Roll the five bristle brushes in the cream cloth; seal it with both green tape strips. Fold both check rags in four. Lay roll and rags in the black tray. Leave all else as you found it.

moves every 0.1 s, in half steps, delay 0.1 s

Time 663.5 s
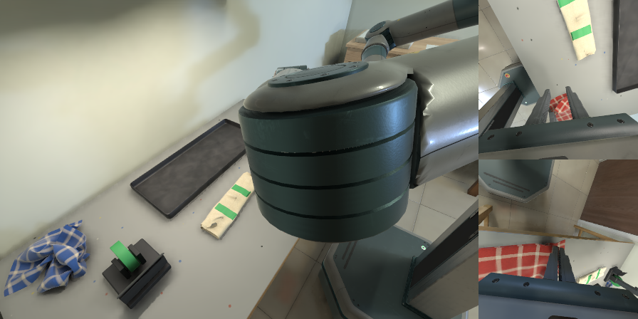C542 R577641395459583461459445427003e639570497 L536616373516597521432495574040e515524279

L503498499
hold
R503498499500500500505
hold
R500494496500500500521
R497492492
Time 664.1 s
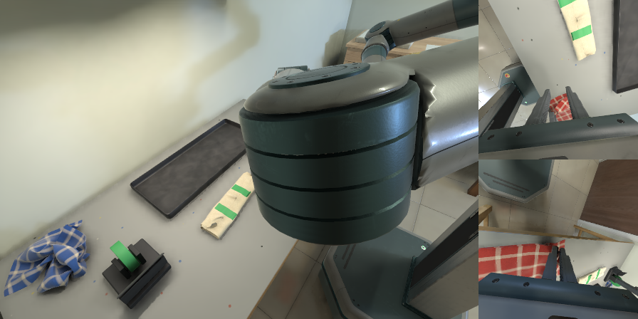C542 R577641395459583461459445427022e639570497 L536616373516597521432495574040e515524279

R497488488500500500508
R497490488
R497492492
R500494496
hold
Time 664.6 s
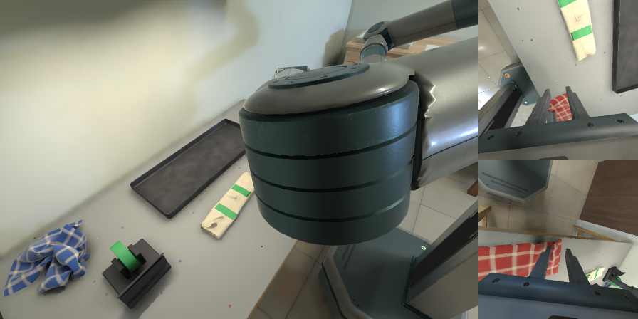C542 R576639393460583461459446427036e637569496 L536616373516597521432495574040e515524279

R503498499
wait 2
R505496504501504498504
R506490511503508493500
R510484522504516486500
R513478532506524481504
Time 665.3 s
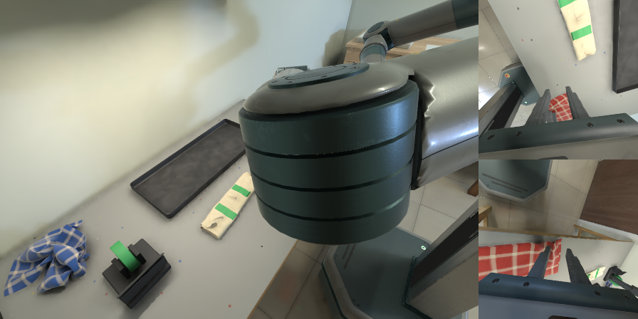C542 R576638394460584462457446428040e636569496 L536616373516597521432495574040e515524279

R515476537506530476500
R515476541506532476504e481470505
R515480541506534476500
R514484543505536478505
R514484543503538477500
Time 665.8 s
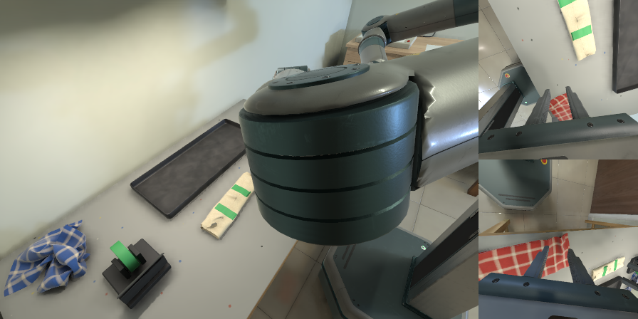C542 R578634401467591474434458437048e633564497 L536616373516597521432495574040e515525279

R516488544502538479505
R515490541502538481500
R515494541502538481504
R513494540501538483500
R513496540503540484505
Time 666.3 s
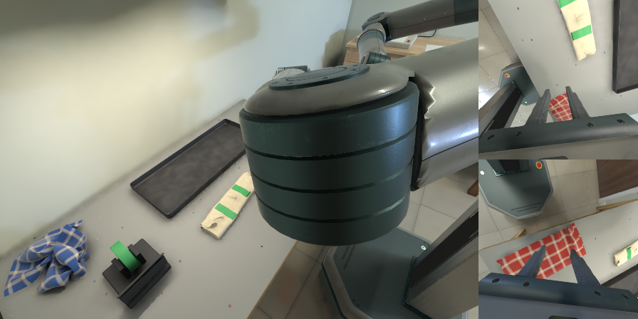C542 R581632411476596484414471459062e633562498 L536616373516597521432495574040e515525279

R513498540502540486500
R513500540502540486505
R515502541502540486500
R513502540502540486505
R514502539501540487500
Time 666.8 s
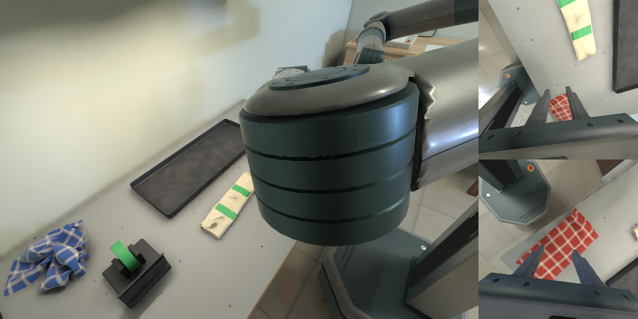C542 R583632420484598491403482486072e636562499 L536616373516597521432495574040e515525279

R513504540501540487504
R513504540501540487500
R513506540501542487504
R512510538501542487500
R512514538501542487504e515502506
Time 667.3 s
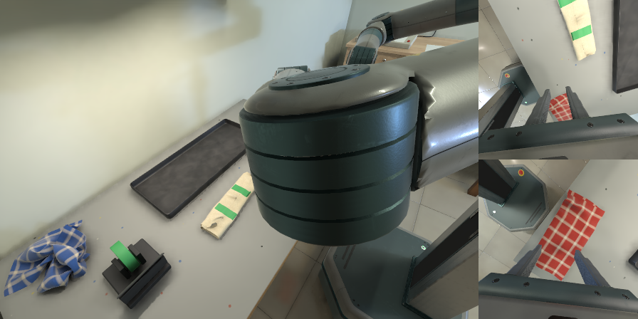C542 R585633428492600495402492517085e639563501 L536616373516597521432495574040e515525279

R510520537502540490500
R510528537503540493503
R509544534505540493500
R509556530504536495500
R506556522503526497500
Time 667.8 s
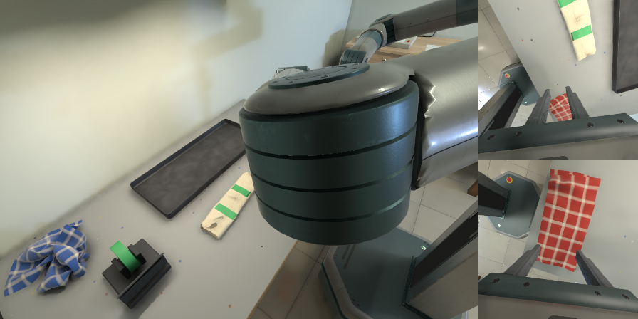C542 R587638436498600499411499546092e643565502 L536616373516597521432495574040e515524279

R506546511501514498500
R502526505502506501500
hold
hold
R503498499500500500500
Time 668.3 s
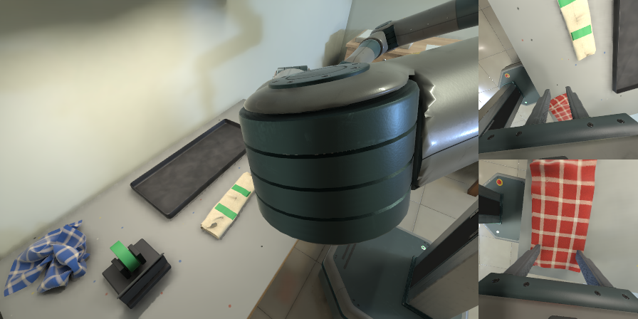C542 R587647439500600500418500557092e645570500 L536616373516597521432495574040e515524279

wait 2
R502498501
R502500501
R502502501
hold
R502504501
R502504501
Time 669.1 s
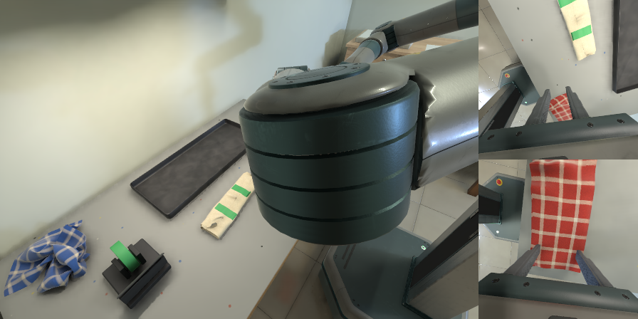C542 R587647439500600500418500557092e645570500 L536616373516597521432495574040e515524279

hold
R502502501
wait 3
R505500504
R508500508
R512500514
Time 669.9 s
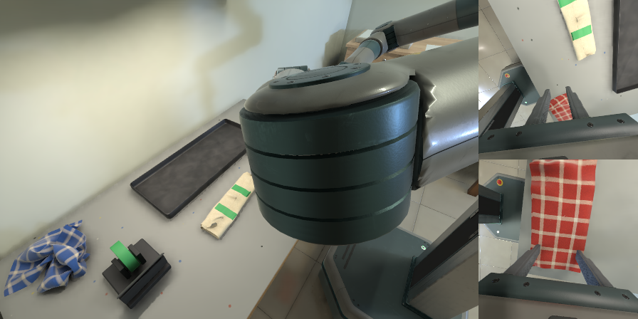C542 R587647439500600500418500557092e645570500 L536616373516597521432495574040e515525279

R516500518
R519502521
R518502523
R517500521
R518500523
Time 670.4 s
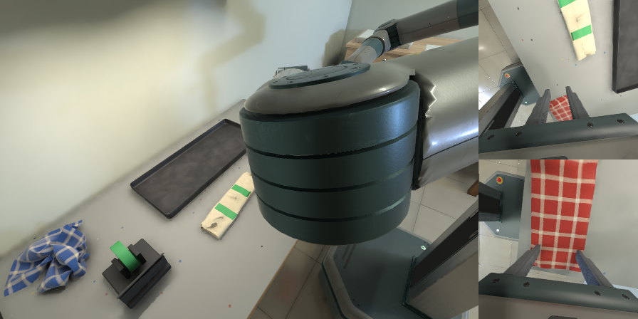C542 R590647443500600500418500557092e649569502 L536616373516597521432495574040e515524279

R518502523
R518502523
R517500521
R517502521
R517502521
